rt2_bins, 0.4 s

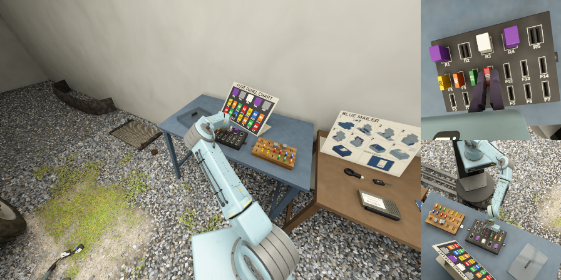R 768 -111 76, 43 -38 -82, -67 -75 0, 7. Base. Head -12 43. Camera 21 168 713, 72 -15 -68, -20 -98 0

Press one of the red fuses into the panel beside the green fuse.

0 128 128 125 128 128 128 255 128 128 128 128 128
